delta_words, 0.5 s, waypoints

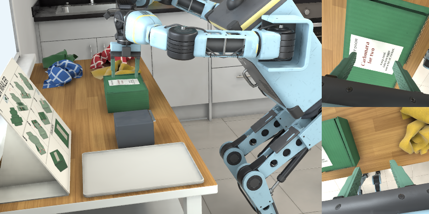R -147 398 1940, 0 100 -1, -17 1 99, 60. L -159 465 1747, -9 100 -2, 98 9 17, 78. Base. Camera 570, -1 33 95, 100 5 0

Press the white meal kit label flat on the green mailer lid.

R right 0 L left 6 down 17 near 2 tipright 3 B500500500
